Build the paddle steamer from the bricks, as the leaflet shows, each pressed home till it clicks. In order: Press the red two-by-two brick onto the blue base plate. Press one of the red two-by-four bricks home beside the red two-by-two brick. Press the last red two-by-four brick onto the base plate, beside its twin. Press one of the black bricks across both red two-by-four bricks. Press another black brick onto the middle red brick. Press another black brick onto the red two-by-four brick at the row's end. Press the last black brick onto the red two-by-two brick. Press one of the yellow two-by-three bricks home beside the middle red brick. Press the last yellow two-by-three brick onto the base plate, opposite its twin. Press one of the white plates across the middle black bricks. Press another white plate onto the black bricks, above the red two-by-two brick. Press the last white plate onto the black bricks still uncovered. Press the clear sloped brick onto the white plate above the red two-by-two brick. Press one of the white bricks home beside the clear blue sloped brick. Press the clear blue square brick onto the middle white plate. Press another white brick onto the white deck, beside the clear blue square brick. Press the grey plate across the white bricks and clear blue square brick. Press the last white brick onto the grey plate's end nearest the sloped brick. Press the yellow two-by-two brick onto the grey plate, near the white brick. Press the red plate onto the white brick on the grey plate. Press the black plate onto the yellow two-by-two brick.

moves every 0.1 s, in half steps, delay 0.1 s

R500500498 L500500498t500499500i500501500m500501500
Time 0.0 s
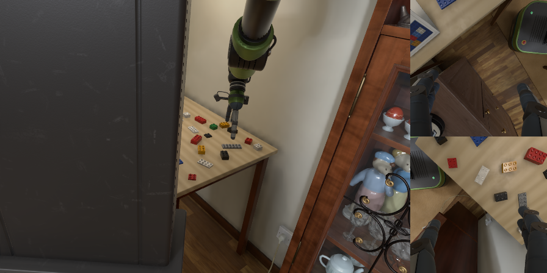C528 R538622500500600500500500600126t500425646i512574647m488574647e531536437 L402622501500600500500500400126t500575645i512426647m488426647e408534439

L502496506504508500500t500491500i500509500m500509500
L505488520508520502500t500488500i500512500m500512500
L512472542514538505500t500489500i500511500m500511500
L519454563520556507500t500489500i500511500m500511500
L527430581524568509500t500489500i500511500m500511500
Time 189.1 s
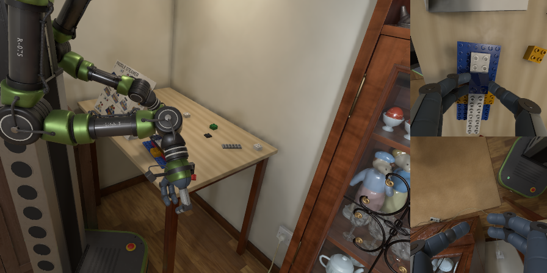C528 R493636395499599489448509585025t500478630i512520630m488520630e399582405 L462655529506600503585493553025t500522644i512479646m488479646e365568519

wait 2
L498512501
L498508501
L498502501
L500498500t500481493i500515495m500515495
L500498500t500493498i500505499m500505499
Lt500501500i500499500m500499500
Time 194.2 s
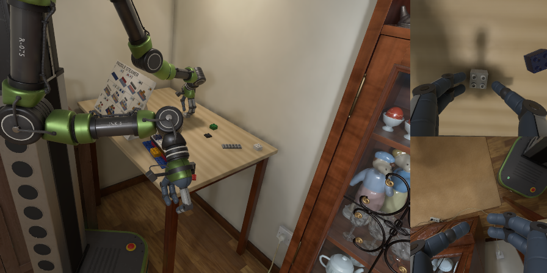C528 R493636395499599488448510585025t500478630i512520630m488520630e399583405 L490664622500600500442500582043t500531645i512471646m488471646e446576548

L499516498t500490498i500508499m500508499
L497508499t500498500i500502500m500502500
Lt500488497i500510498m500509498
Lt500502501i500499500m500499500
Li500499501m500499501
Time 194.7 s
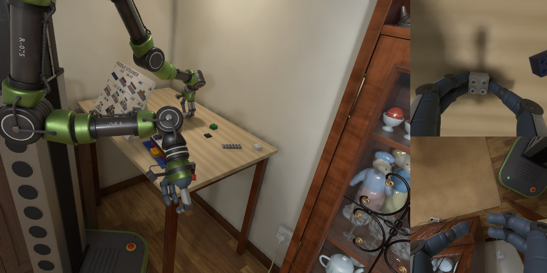C528 R493636395499599488448510585025t500478630i512520630m488520630e399583405 L490667622500600500442500582029t500523644i512477646m488476646e447575550

Lt500499500i500502500m500502500
Lt500487496i500511498m500510498
Lt500477491i500518494m500518494
Lt500500501i500501500m500501500
Lt500492498i500508498m500508498
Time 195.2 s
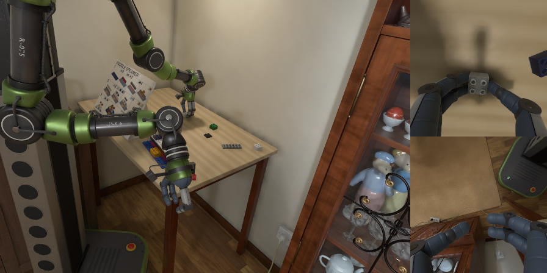C528 R493636395499599488448510585025t500478630i512520630m488520630e399583405 L490667622500600500442500582026t500521644i512478646m488478646e447575550

Lt500482494i500516495m500516495
Lt500476489i500519493m500519493
hold
Lt500476490i500520493m500520493
Lt500477491
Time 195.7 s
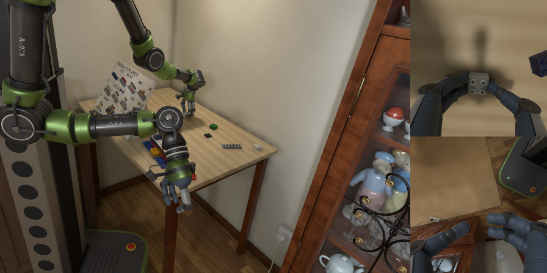C528 R493636395499599488448510585025t500478630i512520630m488520630e399583405 L490667622500600500442500582026t500521644i512478646m488478646e447575550

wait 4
L498496496
hold
hold
L499496498
hold
hold
L499492498
L499486498
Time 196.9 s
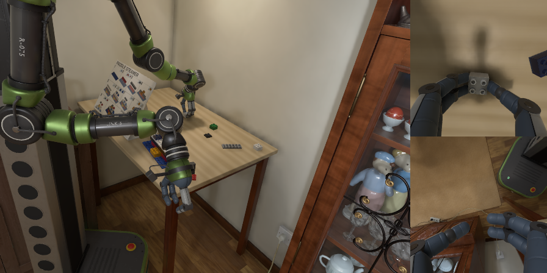C528 R493636395499599488448510585025t500478630i512520630m488520630e399583405 L490667622500600500442500582026t500521644i512478646m488478646e447575550

L498472496
L502462495500502500500
L520462478500514500500
L545468456500526500500
L566472424499542498500
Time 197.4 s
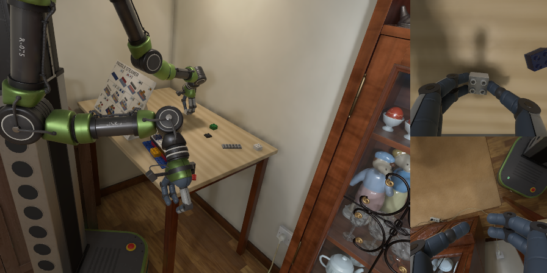C528 R493636395499599488448510585025t500478630i512520630m488520630e399583405 L492661620500600500445500584026t500521644i512478646m488478646e445577547

L575470397497554499500
L567468374497560499500
L551466362497562499500
L532466354497560499500
L516466351497560499500
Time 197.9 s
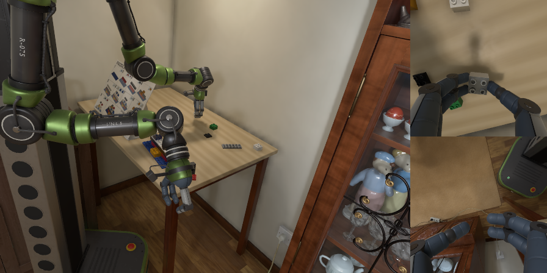C528 R493636395499599488448510585025t500478630i512520630m488520630e399583405 L505655599500600499480501598026t500521644i512478646m488478646e441581535

L501468348497558499500
L488470348497558499500
L475472350497556499500
L463474352497556499500
L451478356496554500500
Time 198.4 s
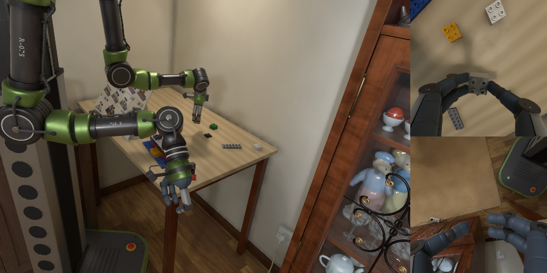C528 R493636395499599488448510585025t500478630i512520630m488520630e399583405 L505649568499600498520502598026t500521644i512478646m488478646e424585521

L440480360496554500500
L426482365496556500500
L416486370496558500500
L402490380496558502500
L393494392496558502500
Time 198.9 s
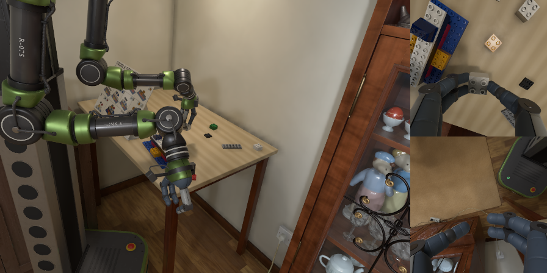C528 R493636395499599488448509585025t500478630i512520630m488520630e399583405 L492645540498600497556504583026t500521644i512478646m488478646e400583516

L386498409498556501500
L386504427497552499500
L402506448497542499500
L424506468496532502500
L455504483
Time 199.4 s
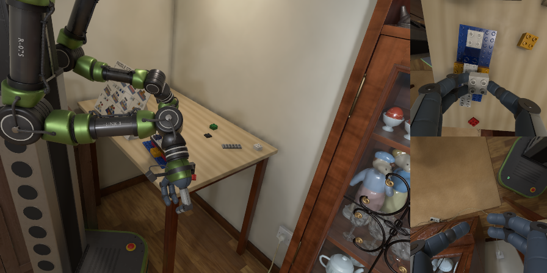C528 R493636395499599488448509585025t500478630i512520630m488520630e399583405 L470645524496600498582504557026t500521644i512478646m488478646e375574522

L477502492498510501500
hold
hold
L500500500
hold
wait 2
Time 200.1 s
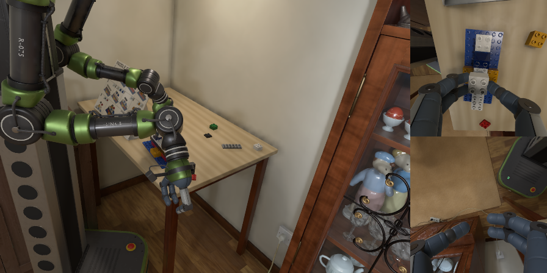C528 R493636395499599488448509585025t500478630i512520630m488520630e399583405 L466646523496600497585505552026t500521644i512478646m488478646e370571524

L501502502
hold
hold
hold
L500510500502500499500
L500520500504498498500
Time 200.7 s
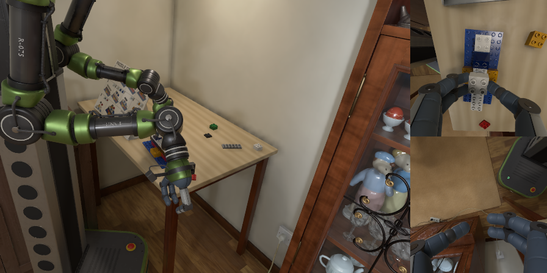C528 R493636395499599488448509585025t500478630i512520630m488520630e399583405 L467646523496600497585505552026t500521644i512478646m488478646e370572523

L500528500
L498530501
L497526504
L497522504
L497516504
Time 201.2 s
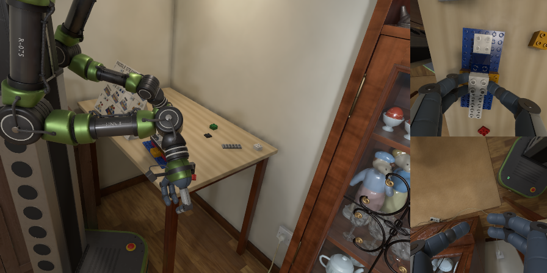C528 R493636395499599488448509585025t500478630i512520630m488520630e399583405 L466652523496600499585504553026t500521644i512478646m488478646e371572524

hold
L498508501
L498506501
L498506501
hold
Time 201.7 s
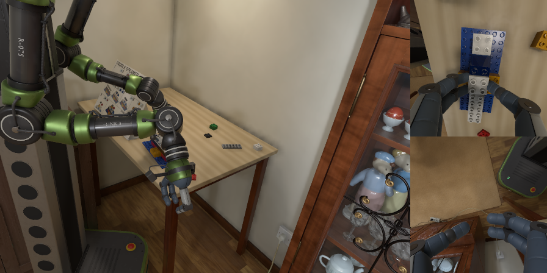C528 R493636395499599488448509585025t500478630i512520630m488520630e399583405 L466654523496600499585504553026t500521644i512478646m488478646e371572524

hold
L498506501
L498508501
L498512501
L498516501
L498520501
L498520501
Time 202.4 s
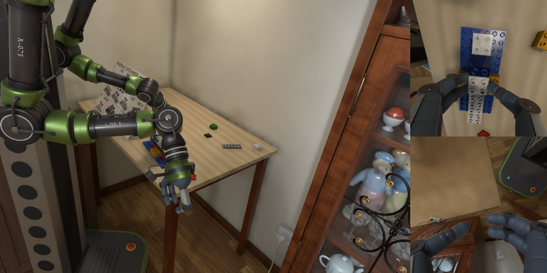C528 R493636395499599488448509585025t500478630i512520630m488520630e399583405 L466655523497600499585503553025t500521644i512478646m488478646e371572524

L498518501t500479491i500521492m500521492
L496520502t500477490i500520493m500520493
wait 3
L498512501
L498508501
L498502501
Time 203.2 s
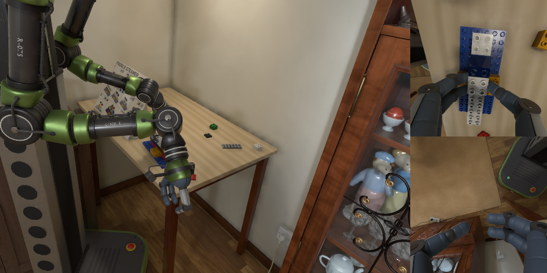C528 R493636395499599489448509585025t500478630i512520630m488520630e399583405 L466655523497600499585503553025t500520643i512478646m488478646e372572523

L498498501t500483494i500515496m500515496
Lt500494498i500505499m500505499
Lt500501500i500499500m500499500
Lt500502500i500498500m500498500
Lt500503500i500497500m500497500
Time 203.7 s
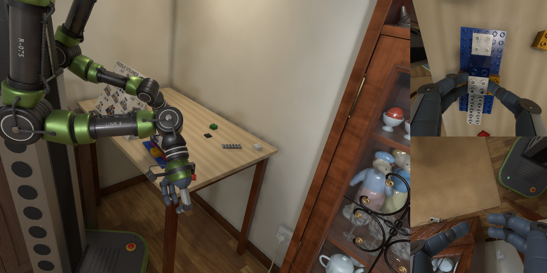C528 R493636395499599488448509585025t500478630i512520630m488520630e399583405 L466655523496600499585504553029t500522644i512476646m488476646e372572524

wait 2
Lt500501500
L499498498t500503501i500499500m500499500
L499494498t500504501i500498500
L500488500m500498500
L500474500
L502462504502498499500t500503501i500498500m500497500
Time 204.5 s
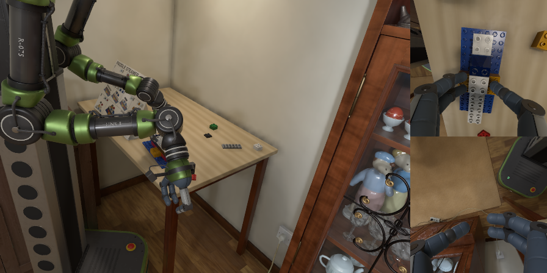C528 R493636395499599488448509585025t500478630i512520630m488520630e399583405 L466654523496600499585504553038t500528645i512472646m488473646e371572524

L514456518507484505500
L526458541514466513500
L536466572521444523500
L535474597525428530500
L534484620526418532500
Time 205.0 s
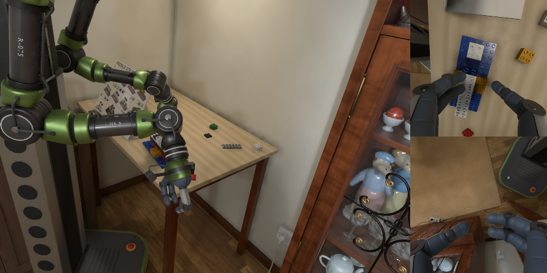C528 R493636395499599488448510585025t500478630i512520630m488520630e399583405 L470646531489599505573505569043t500530646i512471646m488470646e376575522

L534490636524412533500
L536492649521410527500
L539492656518410525500
L538488661517414518500
L537482664515418515500
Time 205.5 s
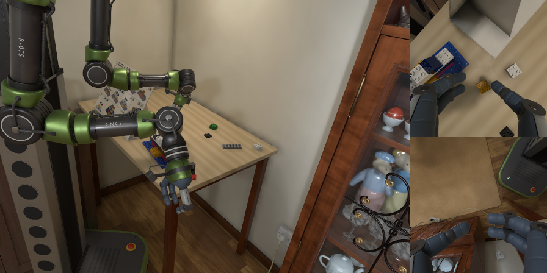C528 R493636395499599489448509585025t500478630i512520630m488520630e399583405 L477644558466594504519503598043t500530646i512471646m488470646e406584516

L531478665514420509500
L523476667514420504500
L509480667514420501500
L493486667517420498500
L475500663519422492500
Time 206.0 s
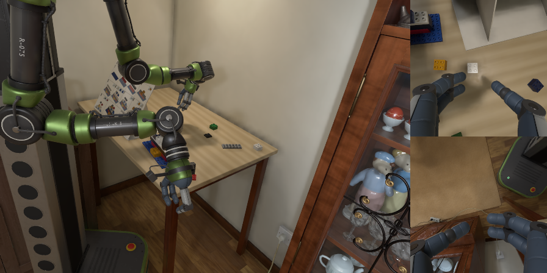C528 R493636395499599488448509585025t500478630i512520630m488520630e399583405 L482640591463592491464495593043t500530646i512471646m488470646e436583530

L461516657520424487500
L446538646522428482500
L437554637524434476500
L434566623526444468500
L437568608527452465500
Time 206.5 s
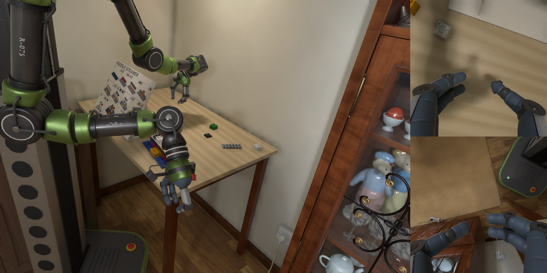C528 R493636395499599488448509585025t500478630i512520630m488520630e399583405 L474647622479597488422491562043t500530646i512471646m488470646e446575551

L449558583525464466500
L462542561520474474500
L478524535514484484500
hold
hold
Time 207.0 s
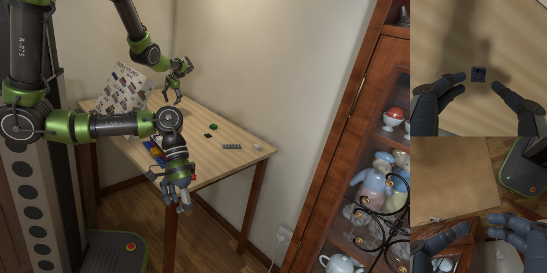C528 R493636395499599488448510585025t500478630i512520630m488520630e399583405 L466657637499600499409500542043t500530646i512471646m488470646e442573559

hold
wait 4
L498496496
hold
hold
hold
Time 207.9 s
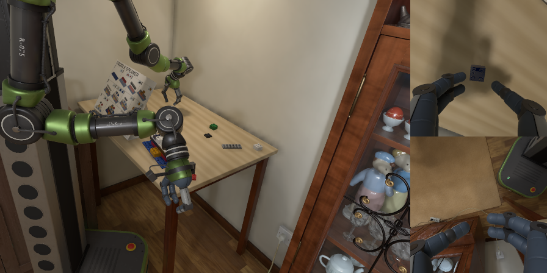C528 R493636395499599488448510585025t500478630i512520630m488520630e399583405 L466657637500600500409500542043t500530646i512471646m488470646e442573559

L499514494
L498528492500502500500
L498540492
L500542496
L501538497
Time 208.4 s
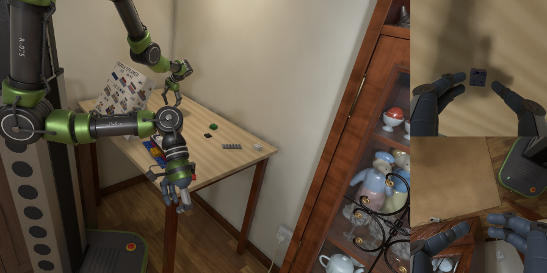C528 R493636395499599488448510585025t500478630i512520630m488520630e399583405 L466662636499600500409500542043t500530646i512471646m488470646e442573559

L499530498t500497500i500503500m500504500
L498520496t500494498i500504499
L497510499t500497500i500503500m500503500
Lt500493498i500505499m500504499
Lt500488497i500510498m500510498
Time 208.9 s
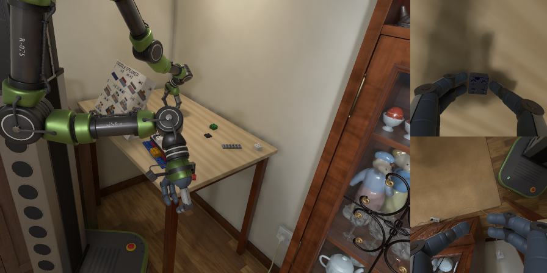C528 R493636395499599488448510585025t500478630i512520630m488520630e399583405 L466667636500600500409500543035t500526645i512474646m488474646e444570563

Lt500502501i500500501m500500501
Lt500503502i500498501m500498501
Lt500494499i500505499m500505499
Lt500481493i500515495m500515495
Lt500473488i500521493m500521493
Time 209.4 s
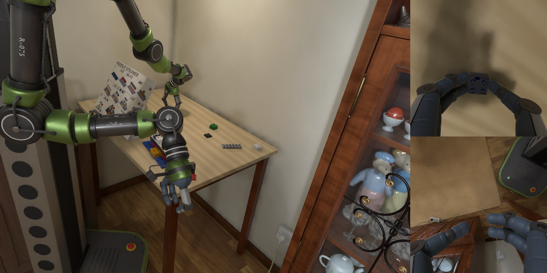C528 R493636395499599488448510585025t500478630i512520630m488520630e399583405 L466667636500600500409500542029t500522645i512477646m488477646e444570563

Lt500477489
Lt500478490i500520493m500520493
Lt500478491
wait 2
L499494498
L499486498
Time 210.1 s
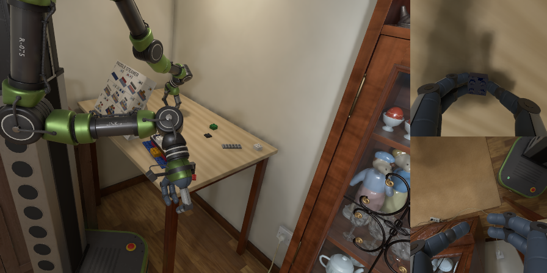C528 R493636395499599488448510585025t500478630i512520630m488520630e399583405 L466667636500600500409500542026t500520644i512477646m488477646e444570563

L498472496
L501462493498502501500
L514460470491512509500
L532464440482524521500
L555462407474540532500
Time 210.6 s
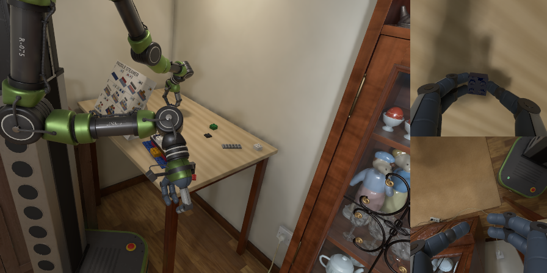C528 R493636395499599488448510585025t500478630i512520630m488520630e399583405 L467662634497600497411499545026t500520644i512477646m488477646e443572560

L572456387470550538500
L579454372472560537500
L579458363475566534500
L564470351480570522500
L545482345484572513500
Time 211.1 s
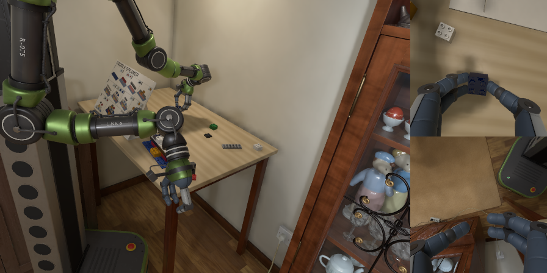C528 R493636395499599488448510585025t500478630i512520630m488520630e399583405 L481654610469594486436490576026t500520644i512477646m488477646e450574550

L518492337488570504500
L498496334489570497500
L480494334491570491500
L468488336491570487500
L459480341489572483500
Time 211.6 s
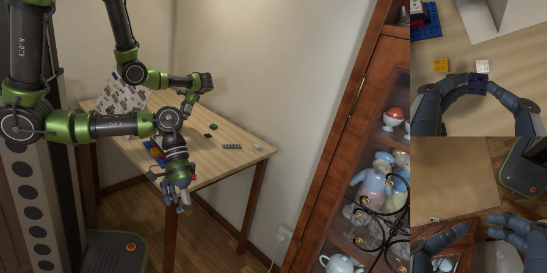C528 R493636395499599488448510585025t500478630i512520630m488520630e399583405 L484652578464593497481496598026t500520644i512477646m488477646e435583527

L455472343490574481500
L457466342486578478500
L461464342485582476500t500479492i500521493m500521493
L469470342480586475500
L473478347478590475500
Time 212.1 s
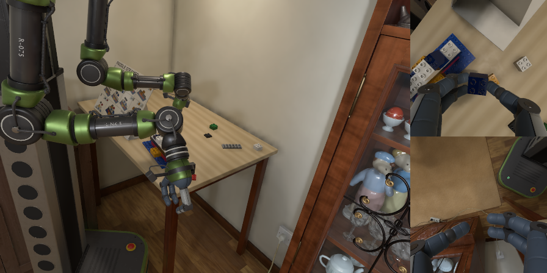C528 R493636395499599488448509585025t500478630i512520630m488520630e399583405 L476646546477597506534502594026t500520644i512478646m488478646e401583516

L476492357476588476500
L476504370475582479500
L477512397478566484500
L480516427483548489500
L486512457489528492500
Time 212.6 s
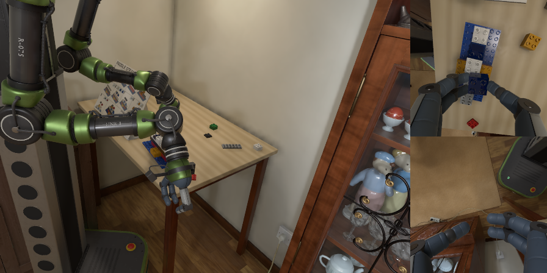C528 R493636395499599488448509585025t500478630i512520630m488520630e399583405 L472645520493600501580505560026t500521644i512478646m488478646e379576527

hold
hold
hold
hold
hold
hold
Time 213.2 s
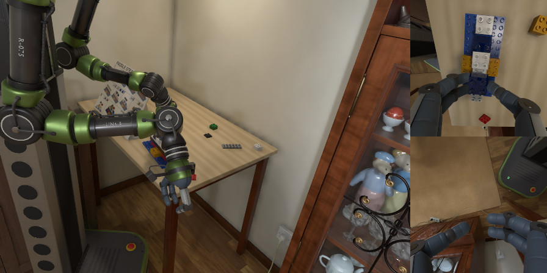C528 R493636395499599488448509585025t500478630i512520630m488520630e399583405 L471647516496600498585505553026t500521644i512478646m488478646e376574530

hold
L498502501
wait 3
L498510501502500499500
L498518501504500498500
L498526501
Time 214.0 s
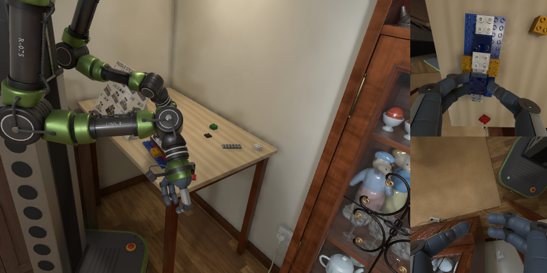C528 R493636395499599488448509585025t500478630i512520630m488520630e399583405 L471647516496600498585505553026t500521644i512478646m488478646e376574530

L498526501
L498524501
L496520502
L497514504
L497510504
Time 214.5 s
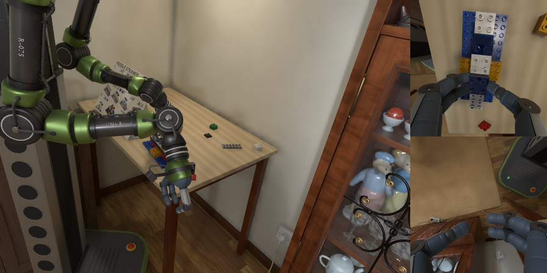C528 R493636395499599488448509585025t500478630i512520630m488520630e399583405 L470652516497600499585503553026t500521644i512478646m488478646e377575531

L498508501
L498506501
hold
L500502500
hold
hold
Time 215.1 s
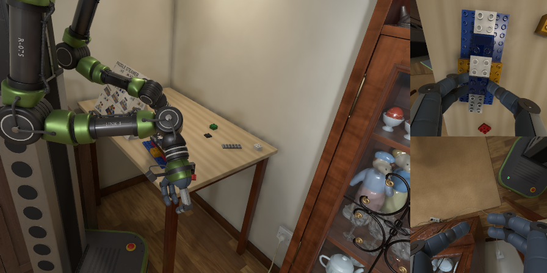C528 R493636395499599488448509585025t500478630i512520630m488520630e399583405 L470654517497600499585503553026t500521644i512478646m488478646e377575530

L498506501
L498508501
L498512501
L498516501
L498520501
L498520501
L498518501
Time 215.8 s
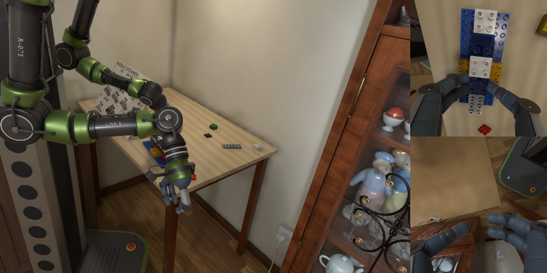C528 R493636395499599488448509585025t500478630i512520630m488520630e399583405 L470655517497600499585503553025t500521644i512478646m488478646e377575530

L498520501t500477490i500519494m500519494
hold
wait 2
L498514501
L498508501
L498502501
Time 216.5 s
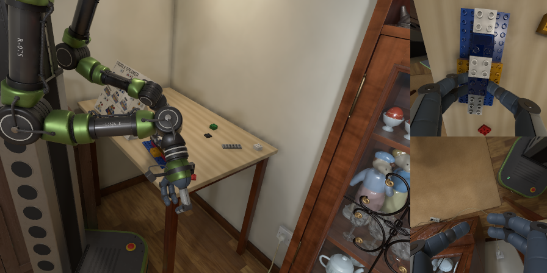C528 R493636395499599488448510585025t500478630i512520630m488520630e399583405 L470655517497600499585503553025t500520643i512478646m488478646e377575530

L498498501t500483493i500515495m500515495
Lt500494498i500505499m500505499
Lt500501500i500499500m500499500
Lt500502500i500498500m500498500
Lt500503500i500497500m500497500
hold
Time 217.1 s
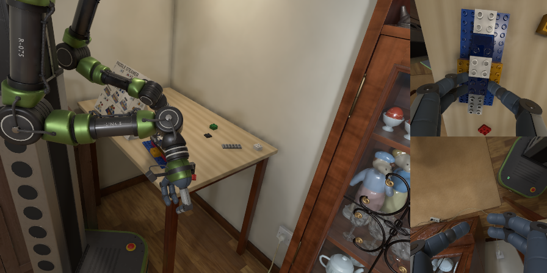C528 R493636395499599488448509585025t500478630i512520630m488520630e399583405 L470655517497600499585503553031t500523644i512475646m488475646e377575530

hold
Lt500502500i500499500m500499500
L499498498t500503501i500498500m500499500
L499494498t500504501m500499500
L499488498m500499500
L500474500t500502501m500499500
L504462503500498500500t500503500i500497500m500497500
L526454511502498499500t500503500
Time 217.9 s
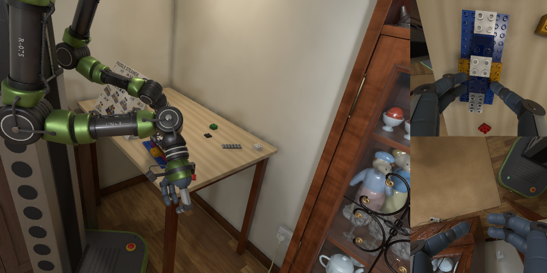C528 R493636395499599488448509585025t500478630i512520630m488520630e399583405 L470653517497600499585503553038t500528645i512472646m488473646e377575530

L554452521503496496500t500502500
L588446533504496495500
L611442543504496495500
L626440551504496495500
L633440554504496495500
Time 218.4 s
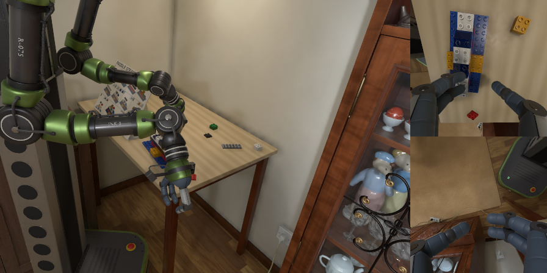C528 R493636395499599488448510585025t500478630i512520630m488520630e399583405 L482643521499600501583501555044t500531645i512470646m488470646e383578524

L635442555504496495500
L635442555504496495500
L635446555504496495500
L635448555503496494500
L638454556
